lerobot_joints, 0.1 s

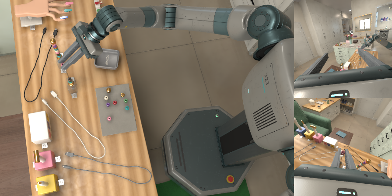R joints 37 33 -17 106 -137 79 6, 757 -282 1061, 71 28 -65, 36 -93 0, 17. L joints 29 51 -1 115 -80 52 -24, 633 274 1283, 60 -80 -7, -80 -60 0, 128. Torso joints 795. Base. Camera 602 218 2115, -12 -30 -95, -99 13 9
{"right_j1.pos": 37.4, "right_j2.pos": 33.4, "right_j3.pos": -16.9, "right_j4.pos": 105.7, "right_j5.pos": -136.9, "right_j6.pos": 78.9, "right_j7.pos": 6.3, "right_grip.pos": 13, "left_j1.pos": 29.0, "left_j2.pos": 50.7, "left_j3.pos": -0.6, "left_j4.pos": 115.5, "left_j5.pos": -79.5, "left_j6.pos": 51.7, "left_j7.pos": -24.5, "left_grip.pos": 100, "t1.pos": 794.8, "forward.pos": 0.0, "left.pos": 0.0, "turn_left.pos": 0.0}

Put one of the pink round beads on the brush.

{"right_j1.pos": 35.9, "right_j2.pos": 33.3, "right_j3.pos": -17.0, "right_j4.pos": 105.3, "right_j5.pos": -137.5, "right_j6.pos": 77.2, "right_j7.pos": 5.8, "right_grip.pos": 0, "left_j1.pos": 29.0, "left_j2.pos": 50.7, "left_j3.pos": -0.6, "left_j4.pos": 115.5, "left_j5.pos": -79.5, "left_j6.pos": 51.7, "left_j7.pos": -24.5, "left_grip.pos": 100, "t1.pos": 794.7, "forward.pos": 0.1, "left.pos": 0.0, "turn_left.pos": 0.0}
